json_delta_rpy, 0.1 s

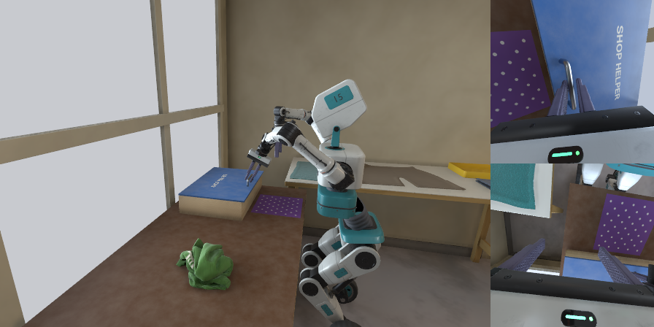R 391 -204 242, 0 0 -100, 0 100 0, 128. L 523 35 136, 42 0 -91, 91 0 42, 20. Base. Camera 181 1442 631, 24 -93 -27, -97 -25 0

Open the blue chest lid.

{"left": {"grip": 0.10}}
